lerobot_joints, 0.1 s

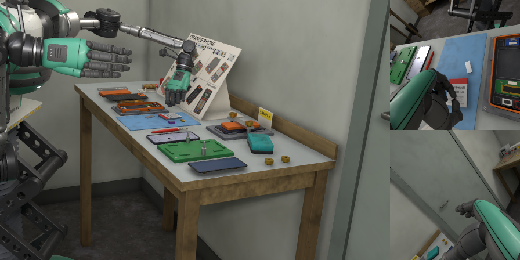R joints 21 18 55 139 -105 92 -120, 394 -346 1167, 54 82 -20, 84 -54 9, 96, tips 15 -12 123, 21 106 124, 4 106 125, -13 107 122, -28 104 102. L joints 98 66 -103 77 119 -85 -101, 475 388 859, 1 18 -98, 31 93 18, 0, tips 18 -35 106, 19 -56 108, 7 -44 68, -10 -41 61, -21 -40 55. Torso joints 226. Camera 645 -1410 1354, -4 95 -31, 100 7 7
{"right_j1.pos": 20.9, "right_j2.pos": 17.9, "right_j3.pos": 55.4, "right_j4.pos": 138.5, "right_j5.pos": -104.7, "right_j6.pos": 91.5, "right_j7.pos": -120.3, "right_grip.pos": 100, "right_thumb_x.pos": 15.0, "right_thumb_y.pos": -12.0, "right_thumb_z.pos": 123.1, "right_index_x.pos": 21.1, "right_index_y.pos": 105.6, "right_index_z.pos": 124.2, "right_middle_x.pos": 4.0, "right_middle_y.pos": 106.3, "right_middle_z.pos": 125.3, "right_ring_x.pos": -12.5, "right_ring_y.pos": 106.7, "right_ring_z.pos": 121.6, "right_little_x.pos": -28.1, "right_little_y.pos": 104.4, "right_little_z.pos": 102.2, "left_j1.pos": 98.4, "left_j2.pos": 65.6, "left_j3.pos": -102.6, "left_j4.pos": 76.5, "left_j5.pos": 119.4, "left_j6.pos": -84.7, "left_j7.pos": -100.9, "left_grip.pos": 0, "left_thumb_x.pos": 17.8, "left_thumb_y.pos": -35.2, "left_thumb_z.pos": 106.2, "left_index_x.pos": 18.6, "left_index_y.pos": -56.4, "left_index_z.pos": 107.5, "left_middle_x.pos": 6.6, "left_middle_y.pos": -44.2, "left_middle_z.pos": 68.0, "left_ring_x.pos": -10.1, "left_ring_y.pos": -40.9, "left_ring_z.pos": 61.3, "left_little_x.pos": -21.5, "left_little_y.pos": -40.3, "left_little_z.pos": 55.3, "t1.pos": 226.3}

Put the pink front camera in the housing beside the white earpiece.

{"right_j1.pos": 20.9, "right_j2.pos": 17.9, "right_j3.pos": 55.4, "right_j4.pos": 138.5, "right_j5.pos": -104.7, "right_j6.pos": 91.5, "right_j7.pos": -120.3, "right_grip.pos": 100, "right_thumb_x.pos": 14.9, "right_thumb_y.pos": -12.0, "right_thumb_z.pos": 123.1, "right_index_x.pos": 21.1, "right_index_y.pos": 105.6, "right_index_z.pos": 124.2, "right_middle_x.pos": 3.9, "right_middle_y.pos": 106.3, "right_middle_z.pos": 125.3, "right_ring_x.pos": -12.6, "right_ring_y.pos": 106.7, "right_ring_z.pos": 121.6, "right_little_x.pos": -28.2, "right_little_y.pos": 104.3, "right_little_z.pos": 102.2, "left_j1.pos": 98.7, "left_j2.pos": 65.2, "left_j3.pos": -103.0, "left_j4.pos": 76.7, "left_j5.pos": 116.0, "left_j6.pos": -90.7, "left_j7.pos": -107.8, "left_grip.pos": 0, "left_thumb_x.pos": 17.4, "left_thumb_y.pos": -37.7, "left_thumb_z.pos": 105.1, "left_index_x.pos": 18.8, "left_index_y.pos": -55.1, "left_index_z.pos": 106.6, "left_middle_x.pos": 6.6, "left_middle_y.pos": -44.2, "left_middle_z.pos": 67.9, "left_ring_x.pos": -10.2, "left_ring_y.pos": -41.0, "left_ring_z.pos": 61.1, "left_little_x.pos": -20.5, "left_little_y.pos": -40.0, "left_little_z.pos": 55.5, "t1.pos": 226.3}
